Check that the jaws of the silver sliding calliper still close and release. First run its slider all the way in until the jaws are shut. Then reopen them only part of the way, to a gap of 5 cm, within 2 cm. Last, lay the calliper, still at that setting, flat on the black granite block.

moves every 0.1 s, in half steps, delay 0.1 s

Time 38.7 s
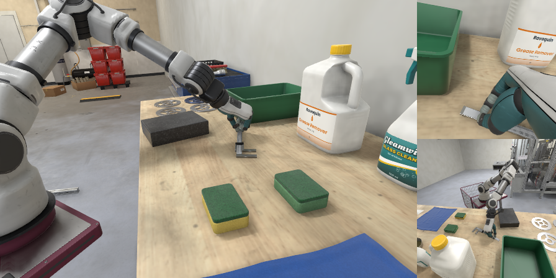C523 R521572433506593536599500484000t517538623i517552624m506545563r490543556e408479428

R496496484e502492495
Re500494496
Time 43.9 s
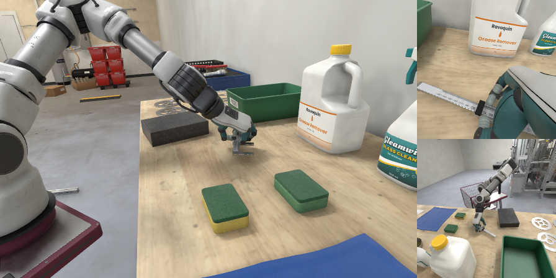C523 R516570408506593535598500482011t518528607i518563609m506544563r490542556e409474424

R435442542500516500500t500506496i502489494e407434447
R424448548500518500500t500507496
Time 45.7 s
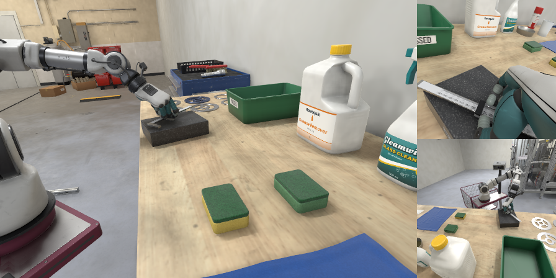C523 R460562445521593529582500442011t519528607i518563609m506545562r490543556e333501424

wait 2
R500498496
R502498495
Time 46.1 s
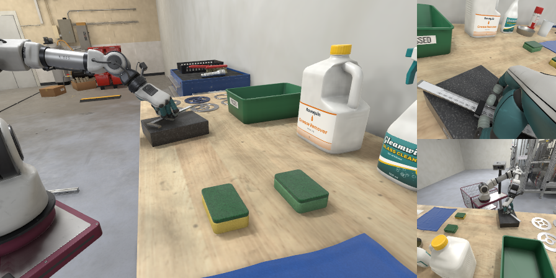C523 R461562445521593529582500442011t519528607i518563609m506545562r490543556e333501424

R501496497
hold
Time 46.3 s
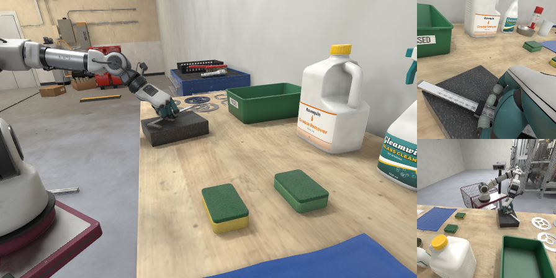C523 R461562445521593529582500442011t519528607i518563609m506545562r490543556e333501424

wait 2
R499502498
R499506498
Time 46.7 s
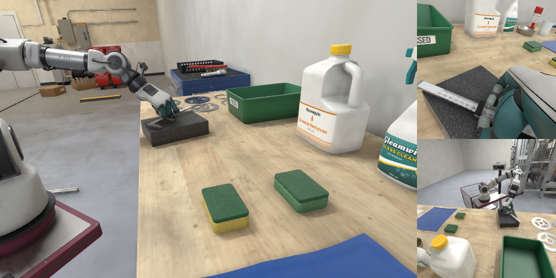C523 R461562445521593529582500442011t519528607i518563609m506545562r490543556e333501424

R499508498
R498508496
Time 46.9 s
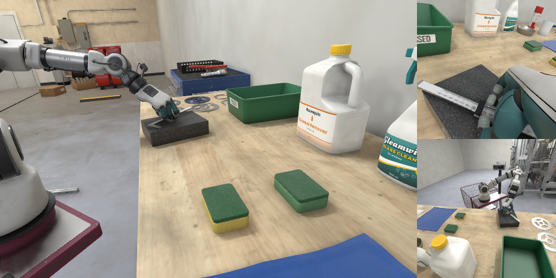C523 R461563445521593529582500442011t519528607i518563609m506545562r490543556e333501424

R498508496
R499496498
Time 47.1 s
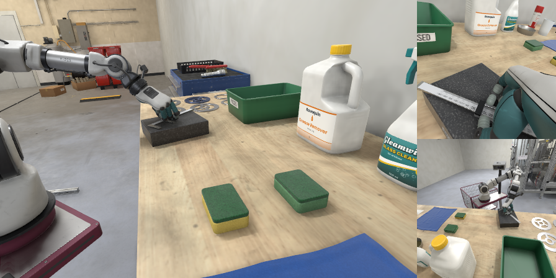C523 R461564445521593529582500442011t519528607i518563608m506545562r490543556e333501425

hold
hold
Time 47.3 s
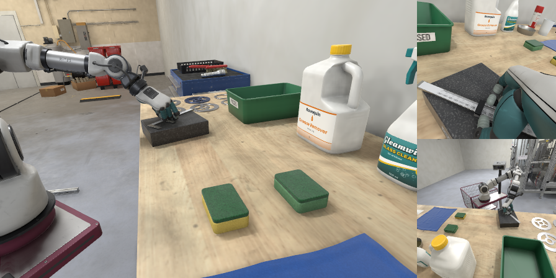C523 R461564445521593529582500442011t519528607i518563608m506545562r490543556e333501425

hold
hold
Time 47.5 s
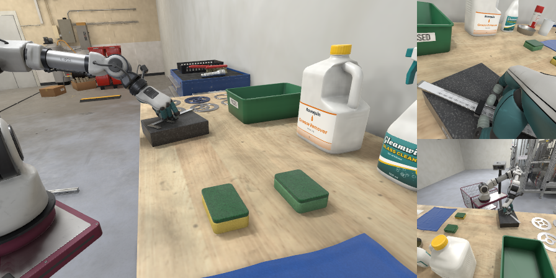C523 R461564445521593529582500442011t519528607i518563608m506545562r490543556e333501425

hold
Rt499505497i502492496
R499494498t500501499i501497499
R499492498t500499500i500501500
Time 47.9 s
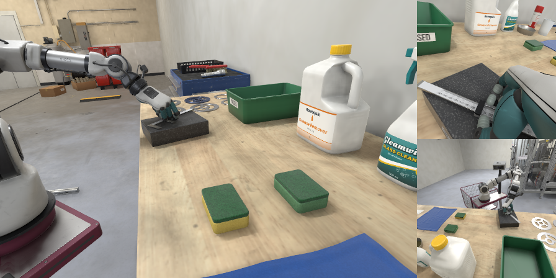C523 R461564445521593529582500442011t519528607i518563608m506545562r490543556e333501425

R499492498t500496500i499504500
R499484498t499494500i499507500m500500501
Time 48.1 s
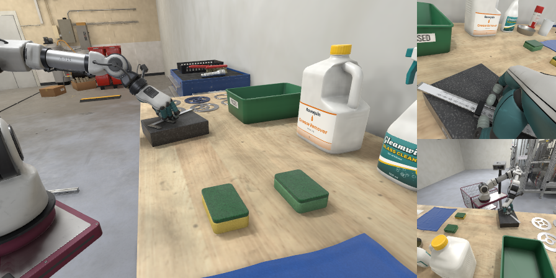C523 R461563445521593529582500442012t519527607i518564609m506545562r490543556e333501424

R499472498t497486504i497518503m500499505r500498505
R499448498t496488505i498516505m500499506r500499505
